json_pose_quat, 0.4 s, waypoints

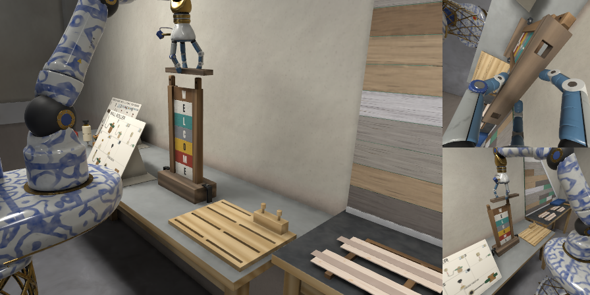R 555 111 460, 7 1 -100, 100 -4 7, 65, tips 0 -24 151, 39 29 147, -40 29 147. Base. Camera -182 -840 497, 67 69 -27, 72 -70 2
{"arm": {"position": [0.555, 0.111, 0.460], "rotation": [0.021, 0.721, 0.692, 0.027], "gripper": 0.065, "thumb": [0.000, -0.024, 0.151], "index": [0.039, 0.029, 0.147], "middle": [-0.040, 0.029, 0.147]}, "base": [0.000, 0.000, 0.000]}

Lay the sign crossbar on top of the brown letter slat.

{"arm": {"position": [0.557, 0.115, 0.459], "rotation": [0.022, 0.721, 0.692, 0.025], "gripper": 0.051, "thumb": [0.000, -0.010, 0.146], "index": [0.038, 0.021, 0.147], "middle": [-0.039, 0.020, 0.147]}, "base": [0.025, 0.046, 0.000]}
